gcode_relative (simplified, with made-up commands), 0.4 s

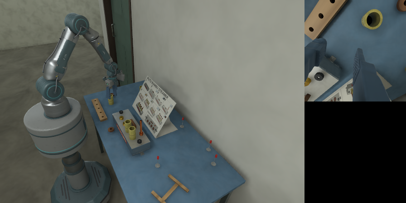R 450 127 144, 0 -1 -100, 88 47 -1, 58. Base. Camera 113 -1123 1009, 39 70 -60, 88 -47 1

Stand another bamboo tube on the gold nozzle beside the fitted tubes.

G91 G1 X2.6 Y73.7 Z-16.0 A-0.1 B0.0 C-2.1 S58.4
